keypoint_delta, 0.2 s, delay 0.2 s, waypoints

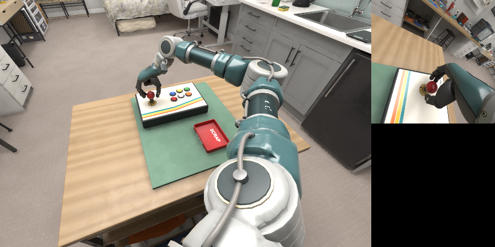R -150 442 575, 1 100 0, -100 1 8, 41, tips 15 18 124, 24 74 125, 6 74 125, -10 41 61, -22 40 55. Head -56 47. Camera 557, 0 74 68, 100 0 0

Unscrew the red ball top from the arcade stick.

R500500500485501459514501542t500500500i500500500m500499500r500498504l501499505 E501500
